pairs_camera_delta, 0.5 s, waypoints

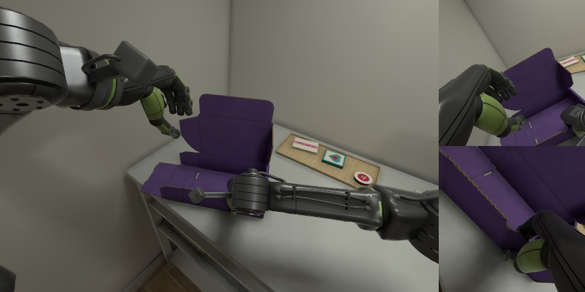R 41 176 575, 0 79 61, -1 -61 79, 0, tips 16 41 124, 19 54 125, 5 51 125, -13 47 121, -27 50 109. L -71 -46 369, 30 55 78, -27 83 -49, 35, tips 15 -22 124, 21 -72 125, 4 -72 125, -12 -72 121, -28 -75 109. Base. Head 17 39. Camera 522, 0 -77 -64

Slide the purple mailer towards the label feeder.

R: position x=+67 y=+34 z=-43 rotation rx=-0.4 ry=+7.5 rz=+6.2 grip=+1 thumb thumb_x=+0 thumb_y=+30 thumb_z=-16 index index_x=+1 index_y=-21 index_z=-10 middle middle_x=-1 middle_y=-7 middle_z=-4 ring ring_x=+1 ring_y=-4 ring_z=-2 little little_x=+0 little_y=+1 little_z=+0 | L: position x=+0 y=+0 z=+0 grip=-1 thumb thumb_x=+0 thumb_y=+0 thumb_z=+0 index index_x=+0 index_y=+1 index_z=+1 ring ring_x=+0 ring_y=+0 ring_z=+0 little little_x=+0 little_y=+0 little_z=+0 | base forward=+0 left=+0 turn_left=+0.0 | head pan=-0.1 tilt=+0.0
